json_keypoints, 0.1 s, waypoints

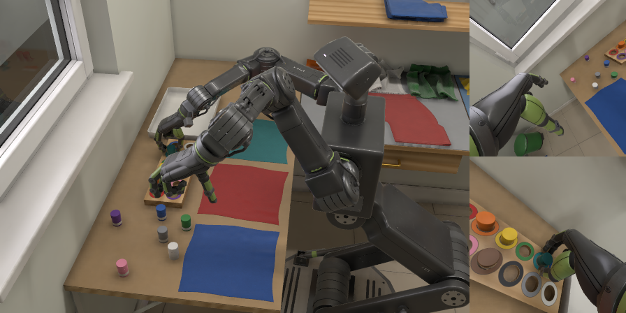R 601 -85 55, 0 0 -100, 99 12 0, 34, tips 15 22 124, 24 72 126, 6 71 125, -10 39 64, -22 39 59. L 349 475 392, 0 0 -100, -100 0 0, 96, tips 15 12 123, 23 -106 124, 6 -106 125, -10 -40 66, -22 -39 60. Base. Camera 52 1250 1141, 19 -76 -62, -97 -23 -1
{"right": {"points": [600.4, -85.4, 174.9, 573.7, -88.2, 54.8, 627.7, -81.9, 55.0], "thumb": [15.0, 21.9, 124.4], "index": [23.6, 71.6, 125.5], "middle": [6.1, 71.0, 124.8], "ring": [-9.7, 39.4, 64.5], "little": [-21.7, 39.3, 58.7]}, "left": {"points": [349.7, 475.6, 512.4, 291.4, 475.4, 392.5, 407.4, 475.5, 392.3], "thumb": [15.1, 12.3, 123.0], "index": [23.2, -105.5, 124.3], "middle": [6.2, -106.2, 125.3], "ring": [-10.3, -39.8, 66.3], "little": [-21.6, -38.9, 59.8]}, "base": [0.0, 0.0, 0.000]}

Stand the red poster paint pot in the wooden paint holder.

{"right": {"points": [600.4, -85.3, 174.8, 572.5, -88.3, 54.7, 628.9, -81.7, 54.9], "thumb": [15.0, 19.4, 124.4], "index": [23.6, 74.0, 125.6], "middle": [6.1, 73.4, 125.3], "ring": [-9.3, 39.1, 64.5], "little": [-21.2, 38.9, 59.4]}, "left": {"points": [349.7, 475.7, 512.3, 291.6, 475.6, 392.4, 407.6, 475.6, 392.3], "thumb": [15.1, 12.0, 123.1], "index": [23.1, -105.7, 124.2], "ring": [-10.4, -39.9, 66.3], "little": [-21.3, -38.9, 59.6]}, "base": [0.1, -0.1, 0.001]}
